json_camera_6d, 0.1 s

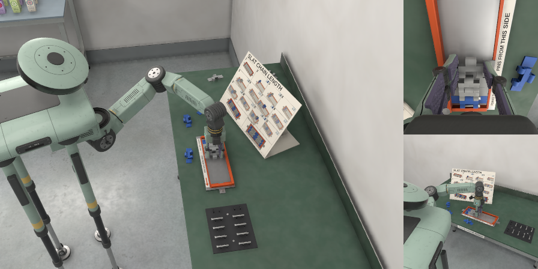R 56 80 1884, 0 69 73, -99 11 -10, 42. Base. Camera 2349, -1 -68 -73
{"arm": {"position": [0.056, 0.080, 1.884], "rotation": [0.145, 0.718, -0.680, -0.989, 0.108, -0.096], "gripper": 0.042}, "base": [0.000, 0.000, 0.000]}

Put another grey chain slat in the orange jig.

{"arm": {"position": [0.056, 0.081, 1.885], "rotation": [0.143, 0.719, -0.680, -0.990, 0.107, -0.094], "gripper": 0.034}, "base": [0.000, 0.000, 0.000]}
